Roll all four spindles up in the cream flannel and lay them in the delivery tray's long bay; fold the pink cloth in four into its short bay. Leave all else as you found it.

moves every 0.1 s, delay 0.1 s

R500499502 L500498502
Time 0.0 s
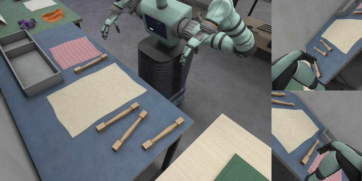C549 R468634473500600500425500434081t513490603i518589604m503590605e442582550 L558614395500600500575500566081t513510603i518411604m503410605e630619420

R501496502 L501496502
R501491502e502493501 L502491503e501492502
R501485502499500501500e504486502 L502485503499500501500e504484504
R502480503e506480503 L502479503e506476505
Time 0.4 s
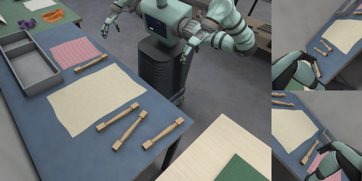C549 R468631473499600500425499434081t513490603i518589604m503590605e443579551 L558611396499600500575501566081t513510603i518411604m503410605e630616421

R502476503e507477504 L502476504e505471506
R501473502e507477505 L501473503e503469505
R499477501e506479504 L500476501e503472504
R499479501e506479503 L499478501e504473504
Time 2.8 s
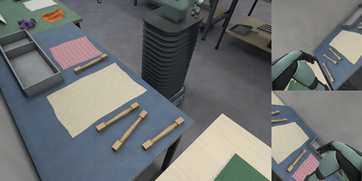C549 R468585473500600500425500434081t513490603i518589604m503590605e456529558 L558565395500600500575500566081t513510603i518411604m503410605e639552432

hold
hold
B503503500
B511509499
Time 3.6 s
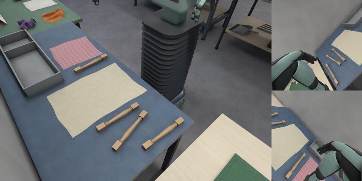C549 R464585459500600500424500435081t513490603i518589604m503590605e453529542 L554564381500600500576500565081t513510603i518411604m503410605e635552416

B547537497
B549539497
B549538497
B546536497
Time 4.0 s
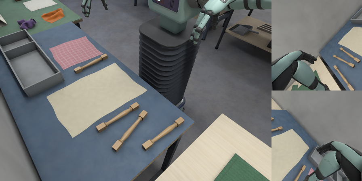C549 R458585431500600500424500435081t513490603i518589604m503590605e448528516 L547565352500600500576500565081t513510603i518411604m503410605e629552388

B542533498
B536528498
B528522498
B519515499
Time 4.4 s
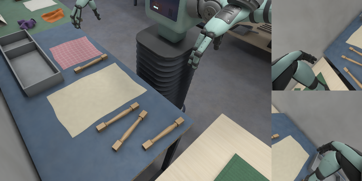C549 R453585411500600500423500436081t513490603i518589604m503590605e444528498 L542565331500600501577500564081t513510603i518411604m503410605e624552368

R502497506 B509507500
hold
hold
hold
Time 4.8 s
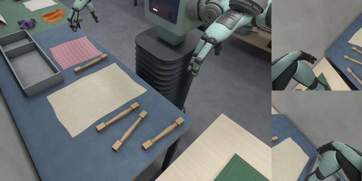C549 R453584410500600500423500436081t513490603i518589604m503590605e443528495 L542564330500600500577500564081t513510603i518411604m503410605e623552365

hold
hold
hold
hold
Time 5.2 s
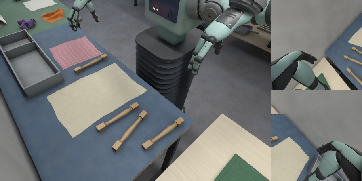C549 R453585409500600500423500436081t513490603i518589604m503590605e444528494 L541565329500600500577500564081t513510603i518411604m503410605e623552365

hold
R501498504 L501497504
L503500501500501499500
L509509493501504498500
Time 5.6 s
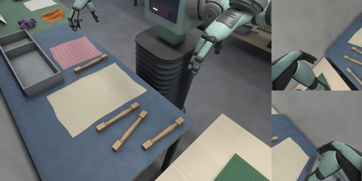C549 R453585410500600500423500436081t513490603i518589604m503590605e444528494 L542565330500600500577500564081t513510603i518411604m503410605e623552365

L519523484502509496500
L527539479502516493500e506538492
L528557478504524492500e502552489
Re500500500 L521573483505533493500e495560489
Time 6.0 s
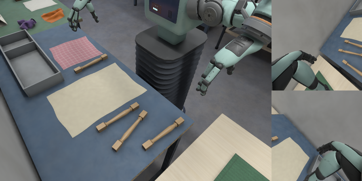C549 R453585409500600500423500436081t513490603i518589604m503590605e444528494 L553583321510599504590490543081t513510603i518411604m503410605e625569362

L508585493505541495500e486565490
L490590505505548498500e474566491
L473587518504553502500e464563493
L461577527503553506500
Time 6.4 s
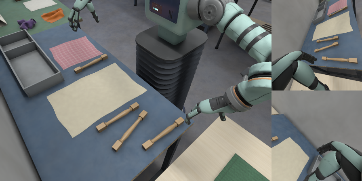C549 R453585409500600500423500436081t513490603i518589604m503590605e444528494 L550622321514599502595487472081t513510603i518411604m503410605e615598358

L457563532502548509500
L461545532501540510500
L472528526501529508500
L485513516500515505500
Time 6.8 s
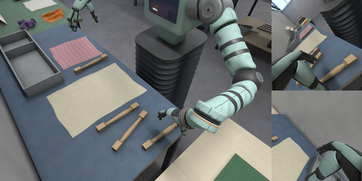C549 R453585409500600500423500436081t513490603i518589604m503590605e444528494 L532645334502600500562499422081t513510603i518411604m503410605e599614358

L495503506500505502500
hold
hold
L501498501
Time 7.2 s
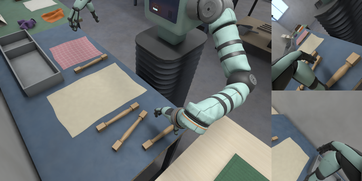C549 R453585409500600500423500436081t513490603i518589604m503590605e444528494 L531646335500600500558500419081t513510603i518411604m503410605e597615359

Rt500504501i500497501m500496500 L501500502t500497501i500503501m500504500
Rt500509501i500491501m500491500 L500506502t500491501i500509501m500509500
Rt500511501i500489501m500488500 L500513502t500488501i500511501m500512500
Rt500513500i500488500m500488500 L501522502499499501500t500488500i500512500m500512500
